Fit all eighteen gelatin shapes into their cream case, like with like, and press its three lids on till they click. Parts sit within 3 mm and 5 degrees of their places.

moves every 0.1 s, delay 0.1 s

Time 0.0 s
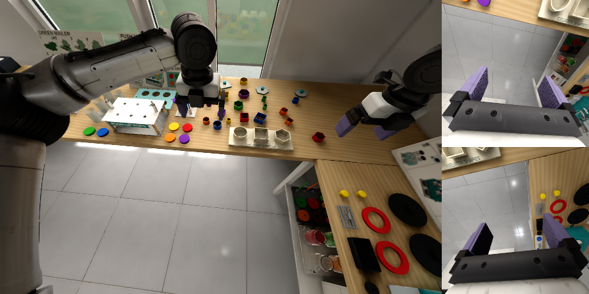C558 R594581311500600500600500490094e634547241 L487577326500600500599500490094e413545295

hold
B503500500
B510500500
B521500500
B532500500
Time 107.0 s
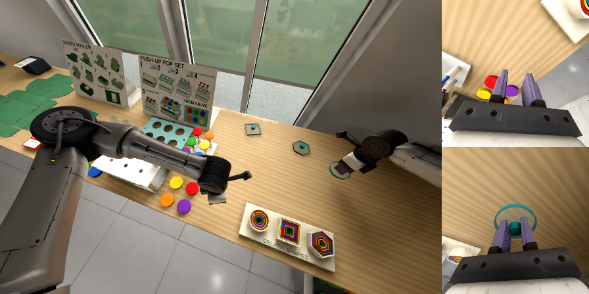C558 R618637308500600500589499547021e641567234 L494634286500600500511500401029e418566299

R447500478499491501500 L462500519
R446501479499491500500 L472500515
R446501479499491500500 L481500510
R446500479500491501500e491498517 L491500505
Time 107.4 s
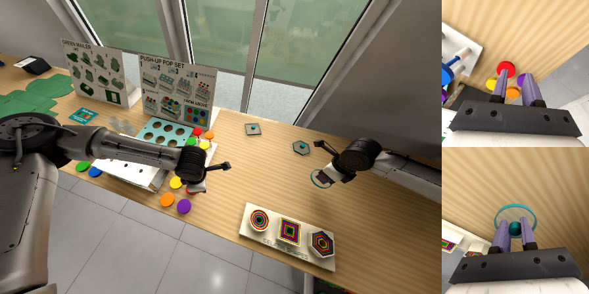C558 R593637298500600500581500559021e640567236 L479634293500600500511500401029e400565293

R447500479500492501500e490496519 L497500502
R447500479500491500500
R447501478499491500500
R446500478499491501500
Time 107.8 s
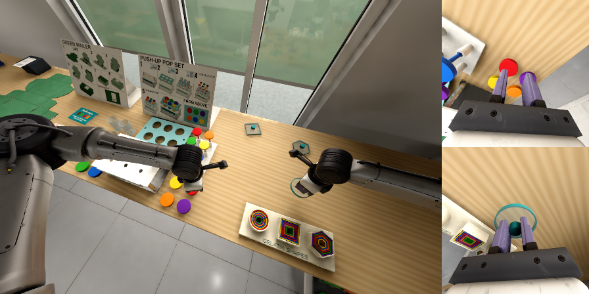C558 R571637290500600500573500569021e635566245 L478634294500600500511500401029e399565293

R447500479499491501500
R447500479500491500500e474500535
R447500479500491500500e467499538
R446500479500491501500e463502538
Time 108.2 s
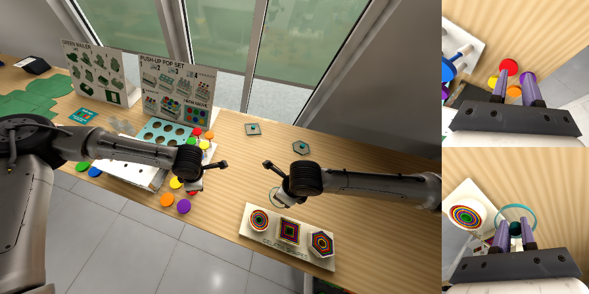C558 R551637282500600500565500576021e627567256 L478634294500600500511500401029e399565293

R447500479500492501500e460503537
R451501479500493500500
R456502482500494500500
R466502487500495501500
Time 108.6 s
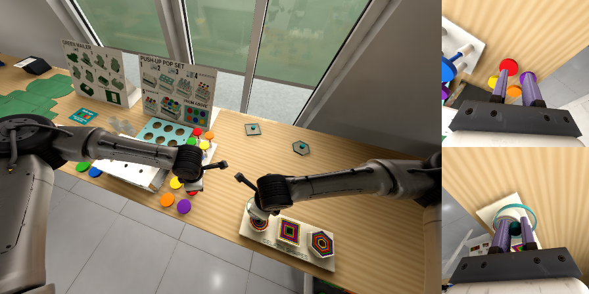C558 R530638273500600500556500583021e610568271 L478634294500600500511500401029e399566293

R478503491499497501500
R490503495
R497501498500499500500
hold
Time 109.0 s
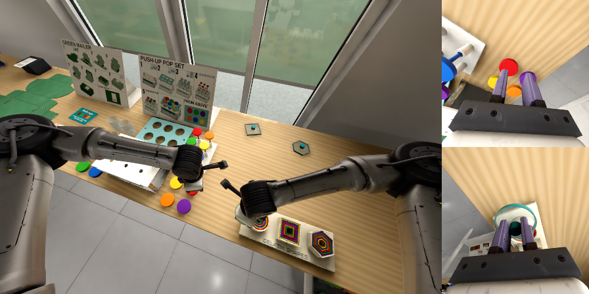C558 R522639270500600500552500585021e600571278 L478634294500600500511500401029e399566293

R501500500500500500500
hold
R500500500
B500500495
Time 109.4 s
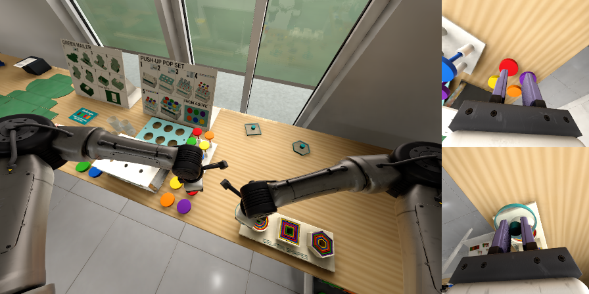C558 R522639270500600500552500585021e600571278 L478634294500600500511500401029e399566293

B500500480
B500500462
B500500450
B500500449
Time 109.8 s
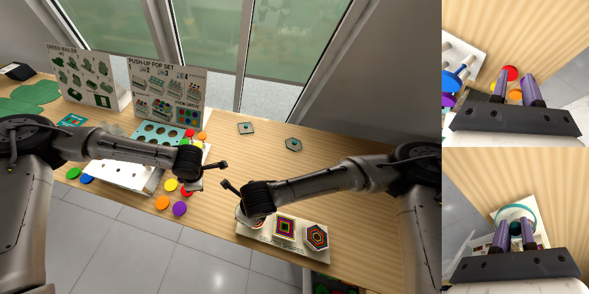C558 R522639270500600500552500585021e599571280 L478634294500600500511500401029e398566291

B500500460
B500500478
hold
hold
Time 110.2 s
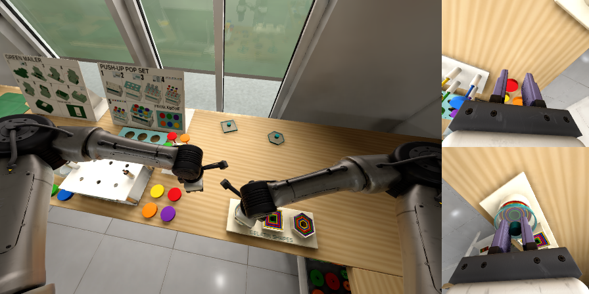C558 R522639270500600500552500585021e600571278 L478634294500600500511500401029e399566293

hold
hold
hold
hold
